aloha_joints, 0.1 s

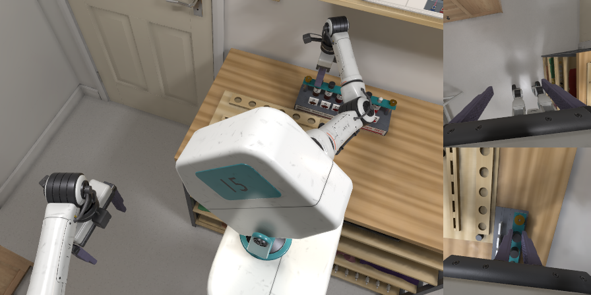R joints -49 57 83 68 -122 107 -59, 73 -767 111, -1 0 -100, 2 -100 0, 23. L joints 117 25 -94 94 -65 96 -111, 432 87 307, 0 0 -100, 0 -100 0, 128. Torso joints 391. Base. Camera 67 234 1172, 19 -47 -86, -93 -38 0
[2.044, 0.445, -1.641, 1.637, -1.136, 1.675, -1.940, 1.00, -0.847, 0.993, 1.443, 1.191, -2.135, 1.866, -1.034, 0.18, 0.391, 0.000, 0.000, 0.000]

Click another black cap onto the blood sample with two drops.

[2.045, 0.439, -1.641, 1.632, -1.135, 1.677, -1.940, 1.00, -0.845, 0.994, 1.439, 1.179, -2.131, 1.861, -1.039, 0.00, 0.390, 0.000, 0.000, 0.000]
